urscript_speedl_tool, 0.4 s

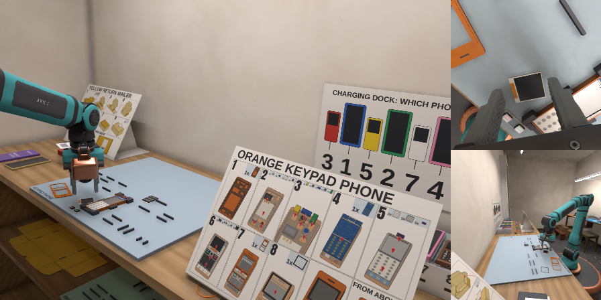R -402 446 1027, 0 100 0, 92 0 39, 50. Base. Camera 496, 1 28 96, 100 -5 0

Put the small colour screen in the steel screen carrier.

speedl(in_tool([0.002, 0.001, 0.049, 0.00, 0.00, 0.00]), a=5)
rq_move(138)
set_base([0.000, 0.000, 0.000])
